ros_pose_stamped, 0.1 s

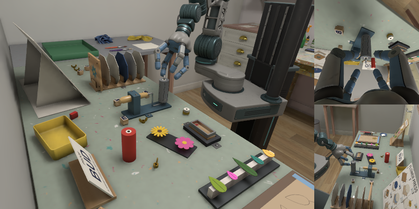R 421 99 144, 48 47 -74, -12 87 48, 63, tips 0 -41 158, 41 0 157, 0 41 158, -41 0 157. Camera 688 820 411, -27 -84 -48, -96 28 4
pose: {position: {x: 0.4208, y: 0.0993, z: 0.1444}, orientation: {x: 0.008, y: 0.932, z: 0.255, w: 0.256}}
gripper: {position: 0.0631}
thumb: {thumb_x: 0.0000, thumb_y: -0.0411, thumb_z: 0.1576}
index: {index_x: 0.0414, index_y: 0.0000, index_z: 0.1574}
middle: {middle_x: 0.0000, middle_y: 0.0410, middle_z: 0.1576}
ring: {ring_x: -0.0412, ring_y: 0.0000, ring_z: 0.1573}

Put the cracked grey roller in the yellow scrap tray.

pose: {position: {x: 0.4315, y: 0.1069, z: 0.1116}, orientation: {x: 0.004, y: 0.931, z: 0.260, w: 0.258}}
gripper: {position: 0.0634}
index: {index_x: 0.0415, index_y: 0.0000, index_z: 0.1573}
middle: {middle_x: 0.0000, middle_y: 0.0411, middle_z: 0.1573}
ring: {ring_x: -0.0409, ring_y: 0.0000, ring_z: 0.1574}
